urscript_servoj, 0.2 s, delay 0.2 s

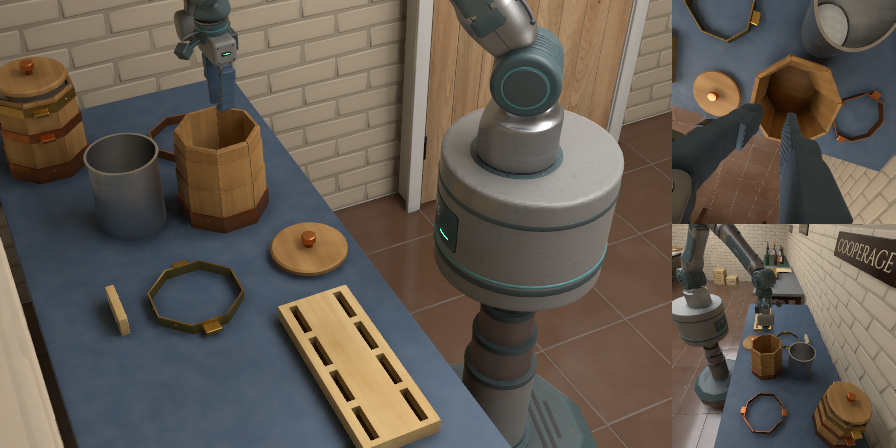R joints 22 34 93 0 53 138, 574 -220 281, 0 0 -100, 34 -94 0, 27. Torso joints 266. Base. Camera 594 1375 1247, -12 -77 -63, -99 16 -1
servoj([0.3831, 0.5936, 1.6255, -0.0041, 0.9193, 2.4096])
rq_move(178)
set_torso([0.266])
set_base([0.000, 0.000, 0.0000])

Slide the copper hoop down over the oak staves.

servoj([0.4355, 0.6310, 1.5791, -0.0037, 0.9289, 2.0596])
rq_move(203)
set_base([0.000, 0.000, 0.0002])
